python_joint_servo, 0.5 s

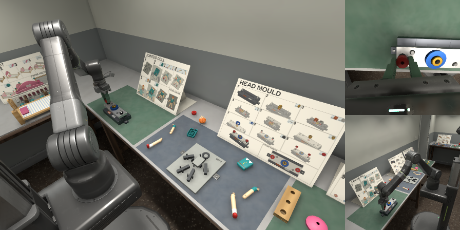R joints -65 59 64 0 56 58, 380 535 83, 0 0 -100, 12 -99 0, 28. Torso joints 484. Base. Camera 35 -532 687, 50 62 -60, 72 -69 -11
arm.servo_j([-1.135, 1.035, 1.118, 0.002, 0.986, 1.018])
arm.gripper.move(0.028)
torso.move(0.484)
base.move(0.000, 0.000, 0.000)

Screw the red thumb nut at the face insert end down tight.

arm.servo_j([-1.135, 1.036, 1.118, 0.002, 0.984, 2.165])
arm.gripper.move(0.000)
